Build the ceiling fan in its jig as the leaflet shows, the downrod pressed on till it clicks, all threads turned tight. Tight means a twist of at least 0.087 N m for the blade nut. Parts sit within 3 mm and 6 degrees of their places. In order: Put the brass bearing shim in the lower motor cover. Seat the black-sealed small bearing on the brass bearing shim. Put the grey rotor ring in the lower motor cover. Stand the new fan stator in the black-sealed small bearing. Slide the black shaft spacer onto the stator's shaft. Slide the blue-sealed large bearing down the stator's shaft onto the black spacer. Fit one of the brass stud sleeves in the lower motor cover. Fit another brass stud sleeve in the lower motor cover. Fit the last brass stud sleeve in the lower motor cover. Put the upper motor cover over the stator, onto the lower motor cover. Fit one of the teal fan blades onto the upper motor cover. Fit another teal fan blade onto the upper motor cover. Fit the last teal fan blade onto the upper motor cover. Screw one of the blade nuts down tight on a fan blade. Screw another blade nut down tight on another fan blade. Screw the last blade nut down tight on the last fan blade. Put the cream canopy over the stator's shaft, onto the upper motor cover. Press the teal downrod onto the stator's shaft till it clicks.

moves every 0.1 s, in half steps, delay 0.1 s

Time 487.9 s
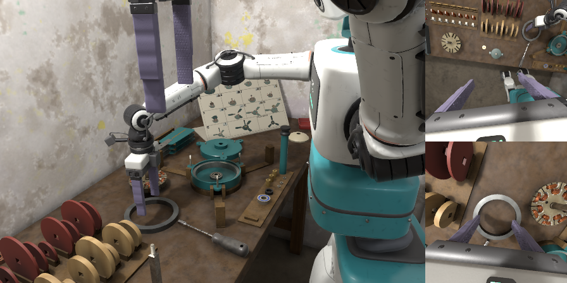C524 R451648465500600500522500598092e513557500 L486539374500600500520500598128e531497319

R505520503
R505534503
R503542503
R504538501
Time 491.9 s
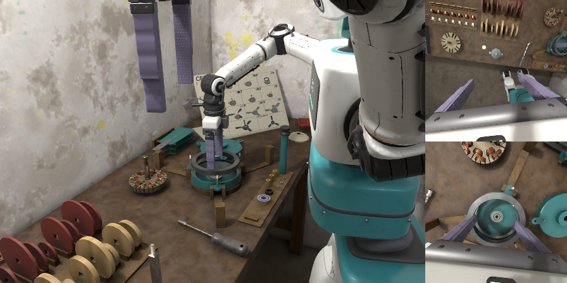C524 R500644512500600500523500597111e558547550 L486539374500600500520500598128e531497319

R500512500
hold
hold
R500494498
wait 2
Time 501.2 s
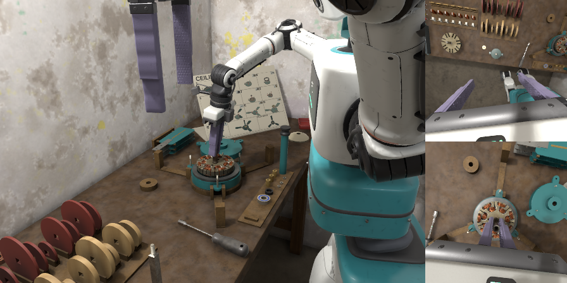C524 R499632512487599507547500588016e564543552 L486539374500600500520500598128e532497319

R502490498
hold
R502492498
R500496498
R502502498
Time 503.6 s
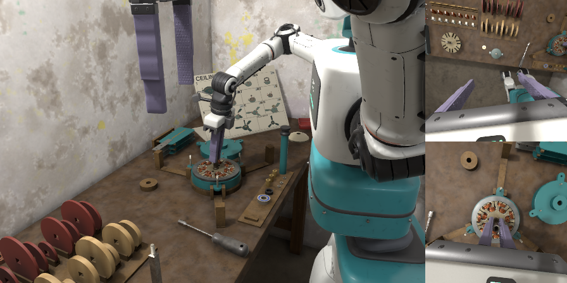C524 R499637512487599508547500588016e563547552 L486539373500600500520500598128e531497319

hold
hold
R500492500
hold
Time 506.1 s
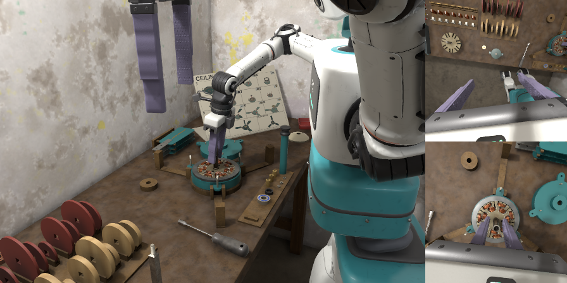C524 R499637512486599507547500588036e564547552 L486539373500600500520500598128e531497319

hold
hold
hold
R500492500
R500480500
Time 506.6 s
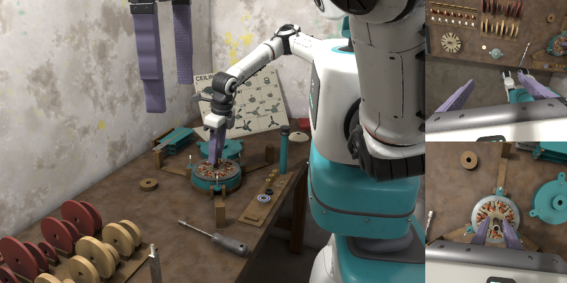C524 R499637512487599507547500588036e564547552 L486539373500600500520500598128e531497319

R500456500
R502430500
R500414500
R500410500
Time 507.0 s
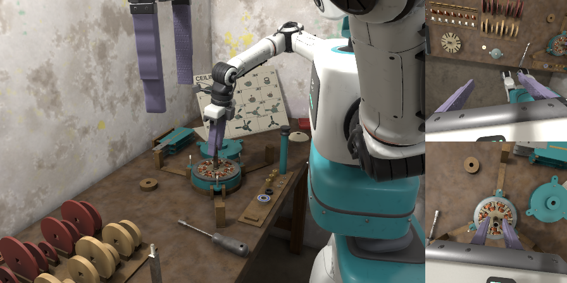C524 R499625512486599507547500588036e567543553 L486539374500600500520500598128e531497319

R502412500e509470496
R502422500
R500442498
R500466500
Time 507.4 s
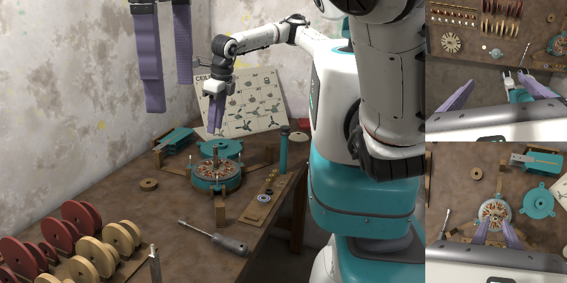C524 R500607512486599507547500588036e569538552 L486539373500600500520500598128e531497319

R500486502
R500496500
hold
hold
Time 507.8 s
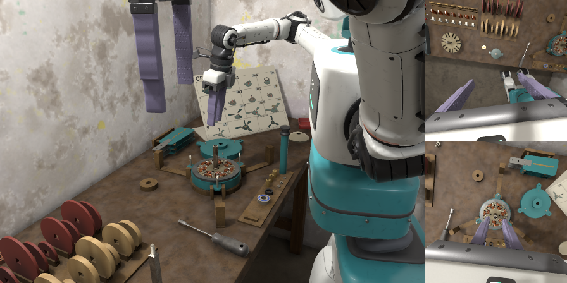C524 R500604512486599507547500588036e569538552 L486539374500600500520500598128e531497319

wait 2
B500500497
B500500487
B500500474
L500500502 B500500461
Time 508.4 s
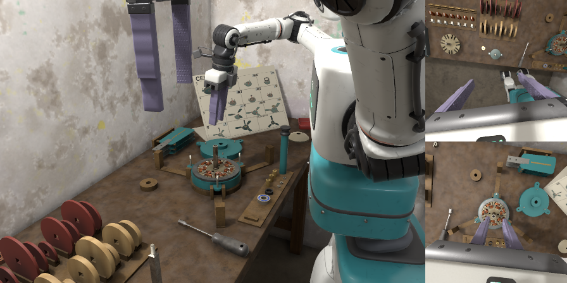C524 R504604516487599508550500586036e575537552 L484539377500600500524500597128e528497322

R502500502 B500500449
L500500502 B500500440
B500500434
L502500502 B500500430
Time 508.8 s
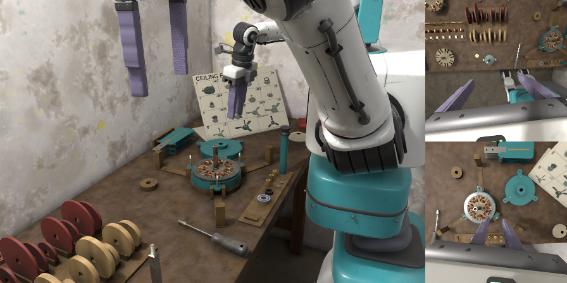C524 R523604529488599510565500576036e599538553 L479539397500600500541500591128e511497334

R502500500 B500500428
B500500429
B500500433
B500500439
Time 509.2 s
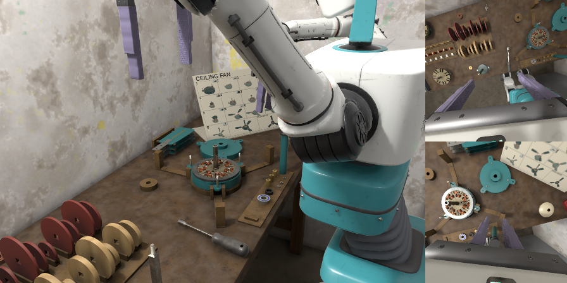C524 R549604541491599512580500560036e629538547 L477539421500600500560500580128e495497353

R498500500 B500500448
B500500459
L498500498 B500500472
R498500500 B500500486
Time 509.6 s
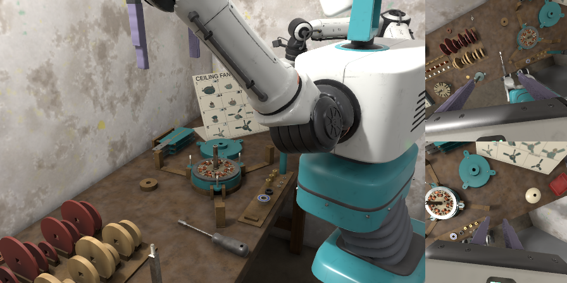C524 R566604545492599513588500548036e646538540 L479539436500600500570500571128e488497366

R496500499 L498500498 B496500496
B484500500
B468500501
B456500501
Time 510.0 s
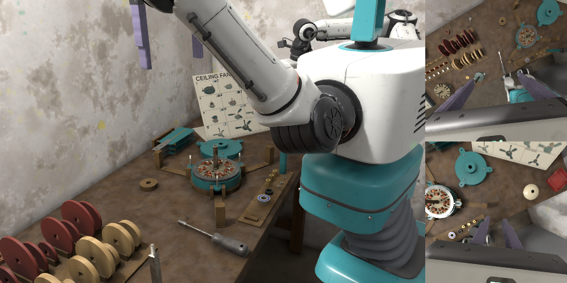C524 R571604540493599513588500548036e651537535 L483539432500600499571500571128e492497361

B453500500
B459500500
B472500500
B490500501
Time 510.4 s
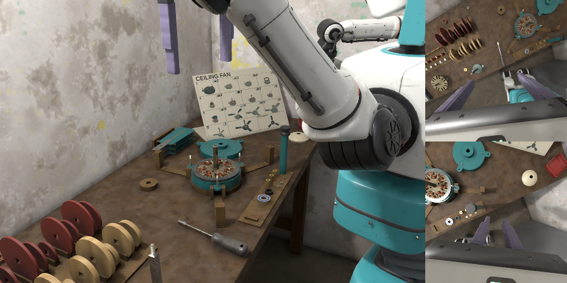C524 R584603527492599514588500548036e664538522 L497539418500600500571500571128e505497348

B505500510
B514500526
L496502501 B521501543
R498500498 L499500496 B525501555
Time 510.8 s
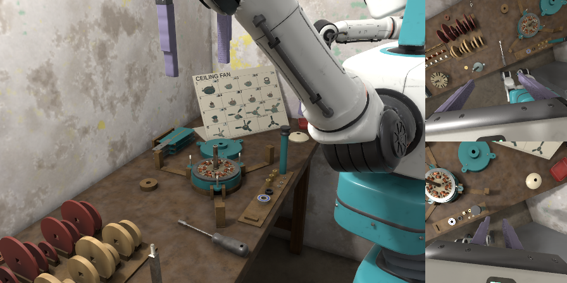C524 R571604529491599513584500555036e651538530 L492539414500600500565500576128e505497344

R496500499 B527502561
B527502560
B524501553
B518500541
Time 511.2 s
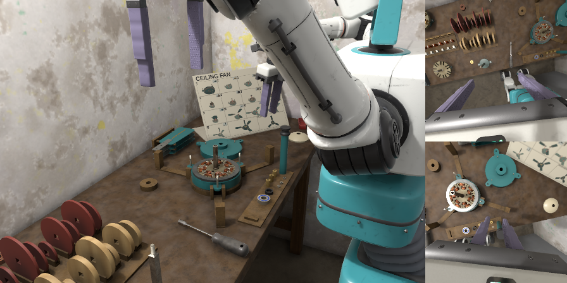C524 R538604528490599511572500569036e617537543 L481539400500600500550500587128e508497334

B510500525
R504500501
R506500501 L502498500
hold
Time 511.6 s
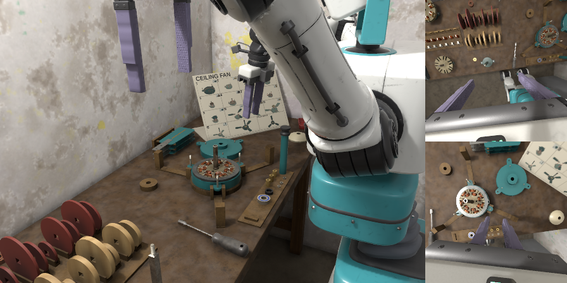C524 R532604527489599511569500572036e609538546 L480539397500600500546500589128e509497332

R500500500
hold
hold
L502500500
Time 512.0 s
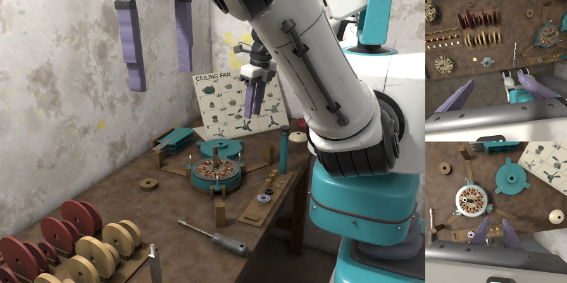C524 R531604527489599511569500572036e609538545 L480539397500600500546500589128e509497332

hold
hold
R505512489498506500500
R508528473498516498500
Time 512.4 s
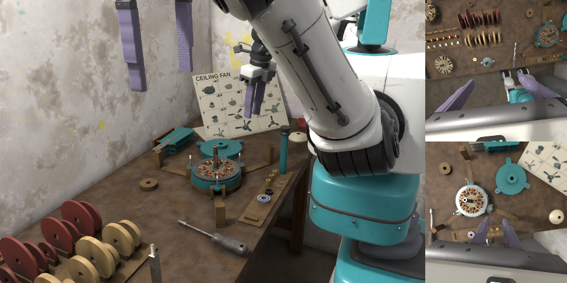C524 R532605526489599510571500571036e609538546 L480539397500600500546500589128e509497332

R515550452497528497500
R521570433493540496500
R525584422491546494500
R524588417491548496500e447510499
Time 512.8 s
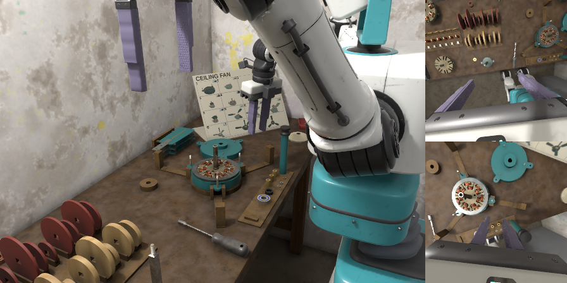C524 R536620512496600508588500548036e601540546 L480539397500600500546500589128e509497332

R525588415490550498500
R525588415490550498500
R521586425490544500500
R517578442492536500500
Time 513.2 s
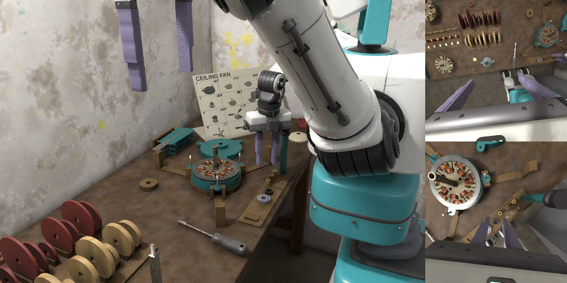C524 R541639494500600503599500514036e588546545 L480539397500600500546500589128e509497332

R510556465494522501500
R503534484496510501500
R501516496
hold
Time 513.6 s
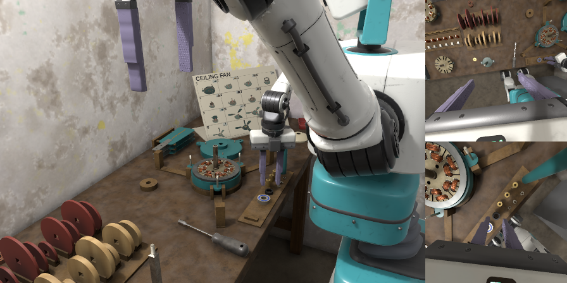C524 R543648489500600500600500503036e584551544 L480539397500600500546500589128e509497332

hold
R500500500
hold
R500504502
R497510503
R497520505
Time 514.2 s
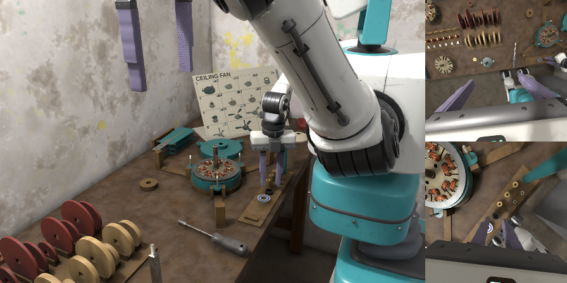C524 R543649489499600500600501503036e584552544 L480539397500600500546500589128e509497332

R499532506e489510495
R499534504
R498526502
R500516500
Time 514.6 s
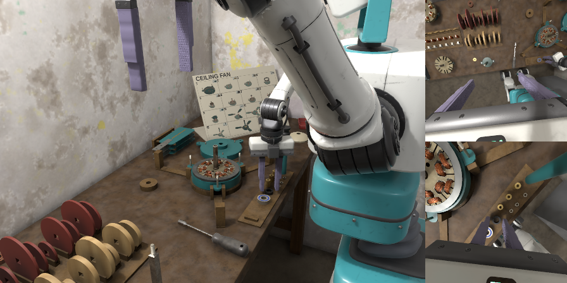C524 R542656490500600500600500503036e582555544 L480539397500600500546500589128e509496332

hold
R500500500
R500498500500500500478
hold
R500500500
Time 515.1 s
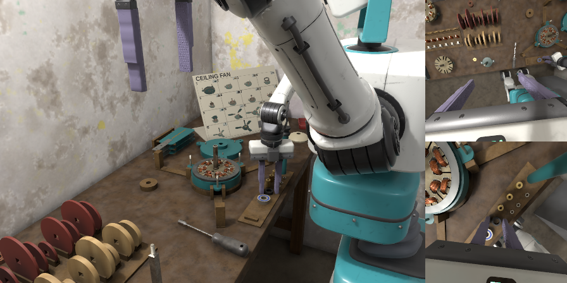C524 R542657490500600500600500503036e582555544 L480539397500600500546500589128e509496332

hold
hold
hold
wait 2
R500488500
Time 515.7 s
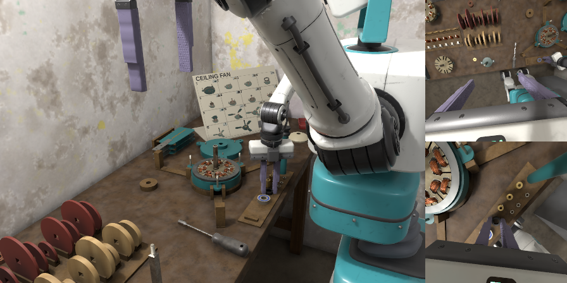C524 R542657490500600500600500503025e582555544 L480539397500600500546500589128e509496332

R500474500
R498452502
R491434504
R477424511
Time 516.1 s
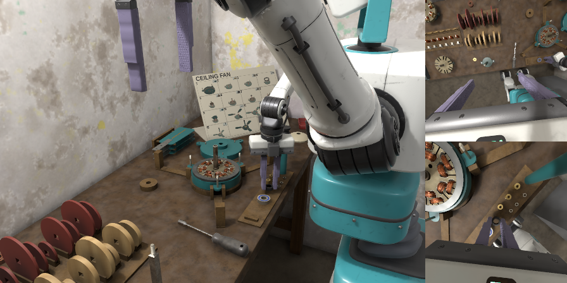C524 R542649490499600500600501503025e585550545 L480539397500600500546500589128e509496332

R461420520500500498500
R442422530
R428426537e486458489
R419432542
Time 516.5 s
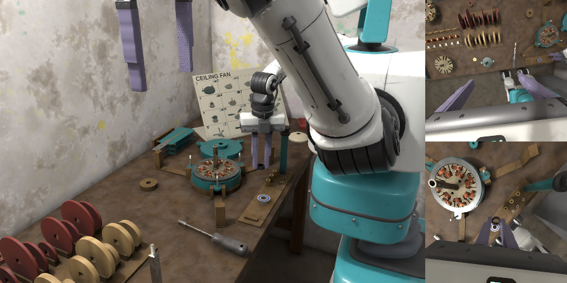C524 R531631496500600500600500503025e585541543 L480539397500600500546500589128e509497332

R415440543502500500500
R410456546
R408470547
R419488542
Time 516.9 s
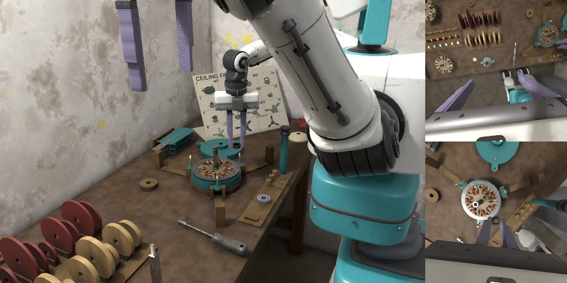C524 R512619506501600500600499504025e575538539 L480539397500600500546500589128e509497332

R438504531
R463512518
R486516509
R497512505
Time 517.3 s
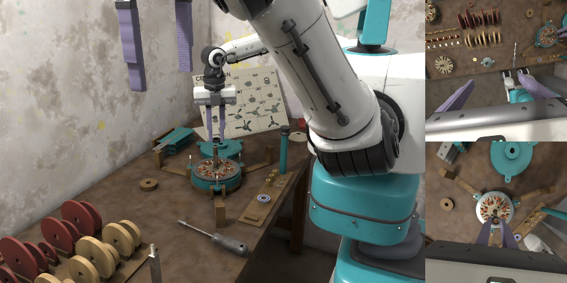C524 R500620511500600500600500504025e570540537 L480539397500600500546500589128e509497332

hold
hold
hold
R498506500
R498512500
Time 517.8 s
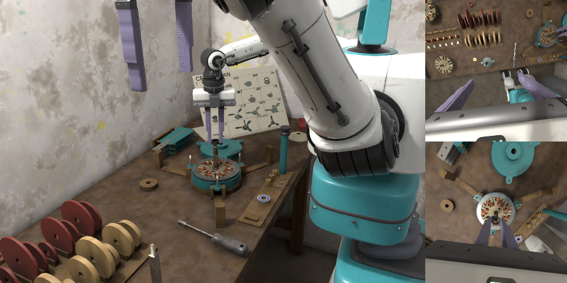C524 R500621512500600501600500503025e569541537 L480539397500600500546500589128e509497332

R500516500
R500514500
R500508500e497496497
hold
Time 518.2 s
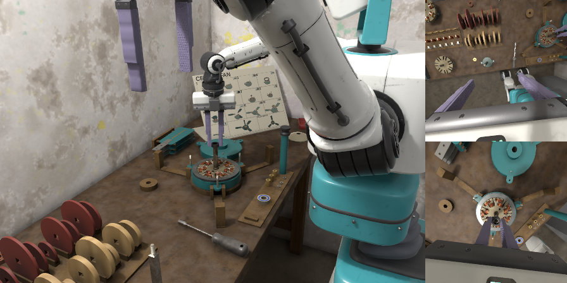C524 R500624512500600500600500503025e569541537 L480539397500600500546500589128e509497332

hold
hold
R500512500
R500526500
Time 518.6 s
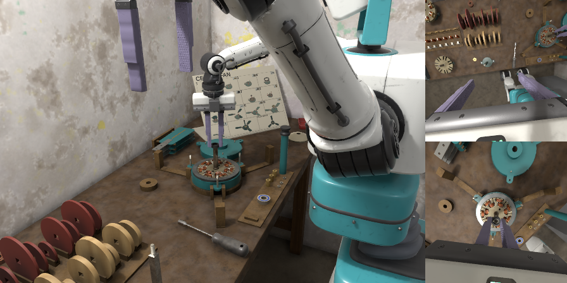C524 R500624512500600501600500503025e569541537 L480539397500600500546500589128e509497332

R500546500
R500560500
R500564500
R500558500
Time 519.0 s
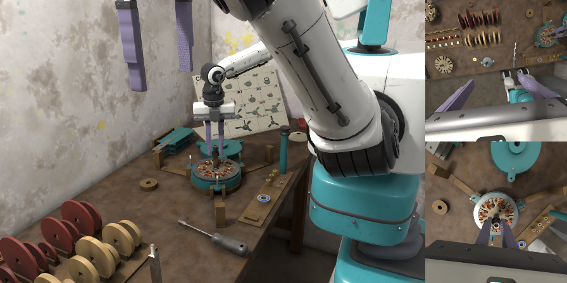C524 R500635512500600500600500503025e567547536 L480539397500600500546500589128e509497332

R500540500
R500522502
R500510500
hold
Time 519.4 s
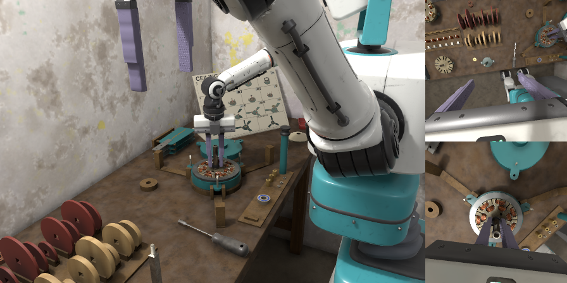C524 R500643512500600500600500503025e566550536 L480539397500600500546500589128e509497333

R500500500
hold
R500500500500500500511
hold
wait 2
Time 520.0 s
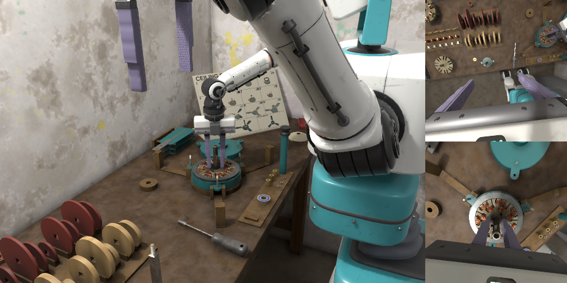C524 R500643512500600501600500503036e566550536 L480539397500600500546500589128e509497332

hold
hold
R500488500
R500470500
R500446500
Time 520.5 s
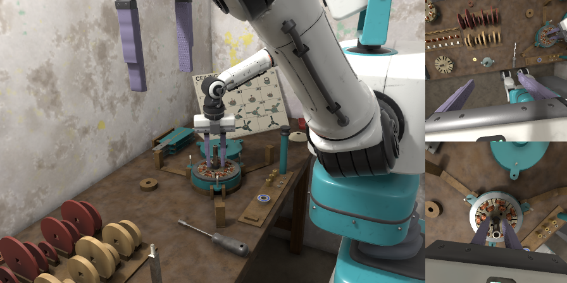C524 R500640512500600501600500503036e567549536 L480539397500600500546500589128e509497332

R500426500
R500414498e514456501
R505416495e513456499
R518440483e516468501
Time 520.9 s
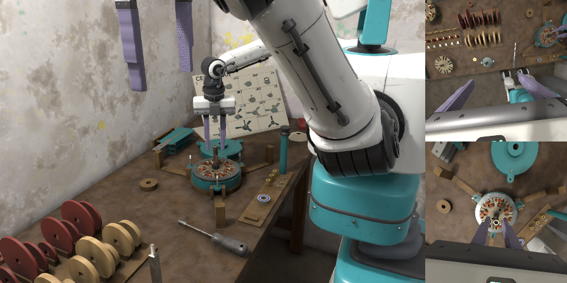C524 R500622511499600501600501503036e570540537 L480539397500600500546500589128e509497332

R536474467500500500514
R554514450
R569544437
R577558431498500498500
